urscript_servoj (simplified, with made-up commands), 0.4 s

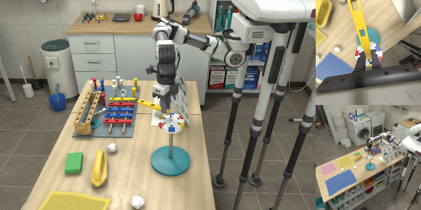R joints 5 112 -84 92 -68 94 126, 613 364 1126, 0 0 -100, -61 -79 0, 17. Torso joints 688. Base. Camera 714 1229 1741, -7 -82 -57, -100 9 -1
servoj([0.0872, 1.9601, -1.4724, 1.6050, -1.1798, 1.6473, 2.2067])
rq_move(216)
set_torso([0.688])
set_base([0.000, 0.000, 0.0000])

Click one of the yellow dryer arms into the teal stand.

servoj([0.0854, 1.9361, -1.4992, 1.5969, -1.2065, 1.6267, 2.1798])
rq_move(254)
set_base([0.000, 0.000, 0.0005])
